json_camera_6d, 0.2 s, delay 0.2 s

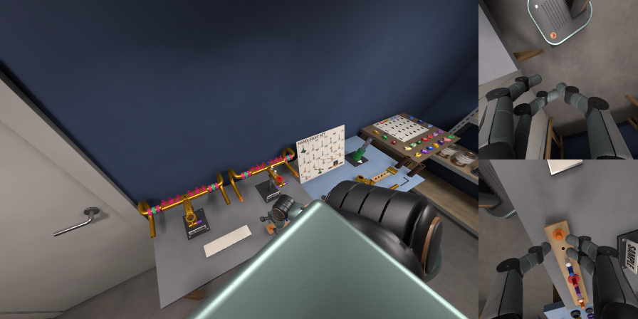R 173 331 806, -1 63 78, -19 -77 61, 22, tips 0 -20 145, 12 19 147, -12 20 147. L -299 607 460, 3 68 73, 4 73 -68, 8, tips 0 6 144, 12 -33 146, -12 -5 145. Base. Head -38 47. Camera 1693, 0 -68 -73
{"right": {"position": [0.173, 0.331, 0.806], "rotation": [-0.982, 0.140, -0.127, -0.189, -0.766, 0.615], "gripper": 0.022, "thumb": [0.000, -0.020, 0.145], "index": [0.012, 0.019, 0.147], "middle": [-0.012, 0.020, 0.147]}, "left": {"position": [-0.299, 0.607, 0.460], "rotation": [0.999, -0.044, 0.006, 0.036, 0.731, -0.681], "gripper": 0.008, "thumb": [0.000, 0.006, 0.144], "index": [0.012, -0.033, 0.146], "middle": [-0.012, -0.005, 0.145]}, "base": [0.000, 0.000, 0.000], "head": [-0.658, 0.822]}

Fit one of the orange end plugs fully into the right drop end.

{"right": {"position": [0.172, 0.339, 0.813], "rotation": [-0.982, 0.141, -0.128, -0.190, -0.764, 0.616], "gripper": 0.022, "thumb": [0.000, -0.020, 0.145], "index": [0.012, 0.019, 0.147], "middle": [-0.012, 0.020, 0.147]}, "left": {"position": [-0.299, 0.607, 0.460], "rotation": [0.999, -0.044, 0.006, 0.036, 0.731, -0.682], "gripper": 0.007, "thumb": [0.000, 0.005, 0.144], "index": [0.012, -0.033, 0.146], "middle": [-0.012, -0.004, 0.145]}, "base": [0.000, 0.000, 0.000], "head": [-0.657, 0.822]}
